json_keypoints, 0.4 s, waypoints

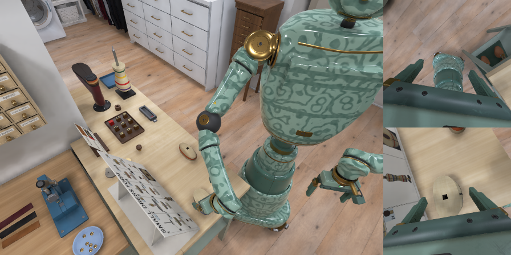R 396 -338 866, -39 -38 -84, -69 72 0, 102. L 328 102 960, 6 0 -100, 2 -100 0, 110. Base. Camera 782 -311 1722, -66 -15 -74, -22 97 0
{"right": {"points": [442.5, -293.0, 966.3, 437.8, -382.3, 865.6, 353.2, -294.4, 865.6]}, "left": {"points": [320.1, 101.1, 1080.2, 329.2, 36.6, 960.3, 326.1, 166.6, 960.6]}, "base": [0.0, 0.0, 0.000]}

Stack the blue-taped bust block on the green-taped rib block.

{"right": {"points": [436.1, -298.8, 919.5, 431.6, -388.1, 818.8, 346.8, -300.4, 818.8]}, "left": {"points": [320.1, 100.9, 1080.1, 329.2, 36.5, 960.2, 326.1, 166.4, 960.6]}, "base": [0.0, 0.1, 0.000]}
